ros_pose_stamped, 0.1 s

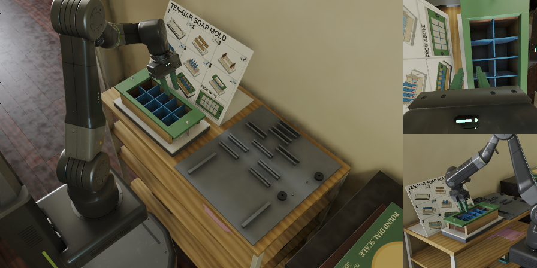R 479 126 825, 1 -30 -95, -100 -5 1, 30. Base. Camera -101 -710 1824, 41 47 -78, 75 -66 0
pose: {position: {x: 0.4795, y: 0.1262, z: 0.8249}, orientation: {x: 0.716, y: -0.681, z: 0.109, w: 0.107}}
gripper: {position: 0.0296}
base: {forward: 0.0000, left: 0.0000, turn_left: 0.000}

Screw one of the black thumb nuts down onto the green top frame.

pose: {position: {x: 0.4798, y: 0.1188, z: 0.8439}, orientation: {x: 0.719, y: -0.679, z: 0.109, w: 0.104}}
